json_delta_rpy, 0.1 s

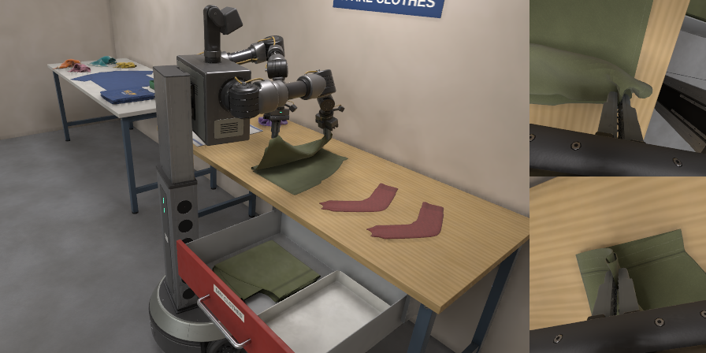R 670 51 278, 29 18 -94, 21 -97 -13, 5. L 325 -27 352, -11 -15 -98, -97 -19 14, 4. Base. Camera -493 -1484 968, 42 79 -44, 89 -45 4

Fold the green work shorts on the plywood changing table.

{"right": {"position": {"x": 2.2, "y": -4.3, "z": -1.9}, "grip": 0.00}, "left": {"position": {"x": 2.7, "y": -14.2, "z": -3.7}, "rotation": {"roll": -0.6, "pitch": -0.5, "yaw": 0.0}, "grip": 0.00}}
